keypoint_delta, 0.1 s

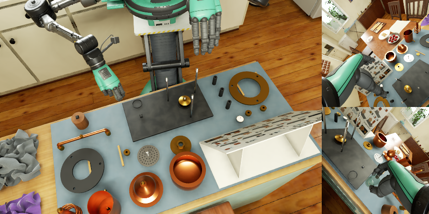R -229 785 548, 0 100 0, 59 0 -81, 29, tips 15 25 124, 24 69 125, 6 68 125, -10 42 56, -22 42 51. L 65 469 511, 0 100 0, -9 0 100, 96, tips 15 12 123, 21 -106 124, 4 -106 125, -13 -107 122, -28 -104 102. Base. Camera 929, -6 85 52, 100 7 0

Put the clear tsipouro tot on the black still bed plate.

R537524511508499489493499513t501517496i499491498m500492498r500500500l500500500 L500500500
